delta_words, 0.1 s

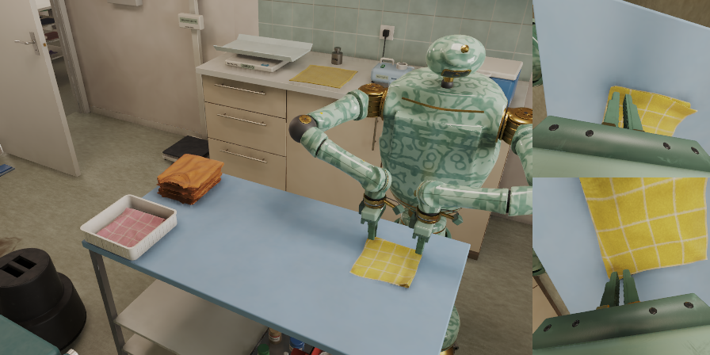R 330 959 1195, 5 100 -2, -49 0 -87, 9. L 464 959 1122, -1 100 1, -48 1 -88, 9. Base. Camera 1001, -1 52 85, 100 2 0

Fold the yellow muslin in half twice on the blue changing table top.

R left 5 down 9 near 10 tipaway 0 close 6 L left 7 down 9 near 9 close 6 B500500500
